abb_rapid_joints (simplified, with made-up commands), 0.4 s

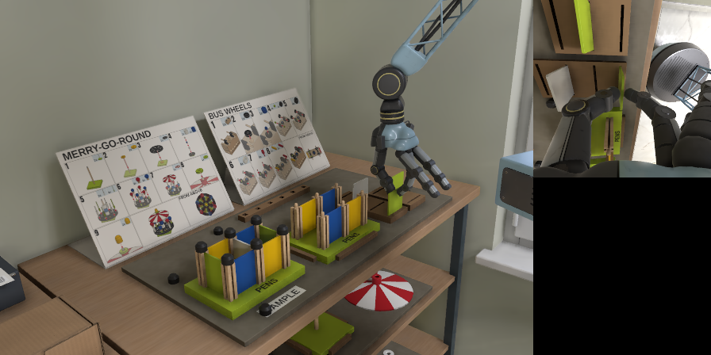R joints 24 54 39 110 -52 43 -154, 651 56 99, -9 -4 -100, -92 -38 10, 6, tips 0 -16 176, 30 125 157, 0 14 178, -30 125 157. Torso joints 619. Camera -377 849 627, 86 -36 -36, -40 -91 -5
MoveAbsJ [23.7,54.1,38.9,109.6,-52.4,42.8,-154.0], v10, fine, tool0;
g_MoveTo 6.1;
Set_thumb [0.0,-15.5,176.2];
Set_index [30.3,124.6,156.9];
Set_middle [0.0,13.9,178.1];
Set_ring [-30.3,124.9,156.8];
Set_torso [618.8];

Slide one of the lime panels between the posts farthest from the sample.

MoveAbsJ [23.1,55.0,38.2,109.3,-53.3,42.0,-153.3], v30, fine, tool0;
g_MoveTo 0.0;
Set_thumb [0.0,-2.1,170.9];
Set_index [30.3,122.4,159.5];
Set_middle [0.0,-4.9,169.6];
Set_ring [-30.3,122.4,159.3];
